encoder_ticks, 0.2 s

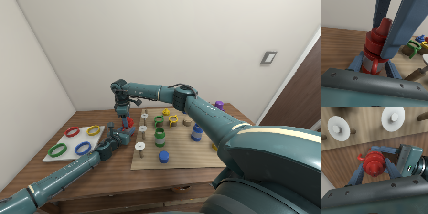R joints 84 23 -84 61 -97 90 158, 592 -158 924, 1 1 -100, -87 50 0, 57. L joints 61 6 -91 68 -15 -16 -97, 593 -157 865, 64 -71 -29, -75 -66 -1, 56. Torso joints 385. Base. Head -35 34. Camera 102 -51 1332, 68 -47 -56, -57 -82 0
3003,2304,1092,2742,948,3071,3845,57,2744,2122,1008,2816,1883,1867,944,56,385,0,0,2048,1652,2434

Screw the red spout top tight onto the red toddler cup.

3001,2306,1092,2742,947,3069,3848,69,2749,2121,1002,2817,1890,1864,944,47,385,0,0,2048,1653,2434
